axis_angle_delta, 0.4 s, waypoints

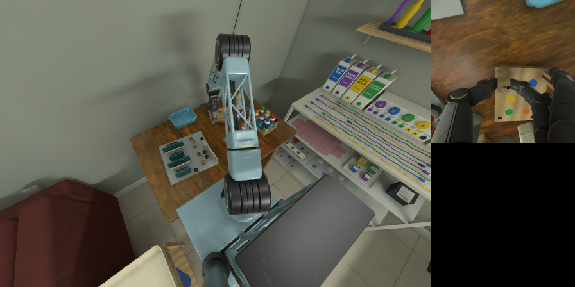R 745 -317 75, 6 -3 -100, 94 -35 7, 16, tips 0 -21 174, 30 99 175, 0 19 177, -30 99 175. Camera -1 163 948, 47 -32 -82, -56 -83 0

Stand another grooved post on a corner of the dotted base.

position: -0.1 0.0 -0.1; gripper: 1.6; thumb: 0.0 -0.1 0.0; index: 0.0 0.0 0.0; middle: 0.0 0.0 0.1; ring: 0.0 0.0 0.0
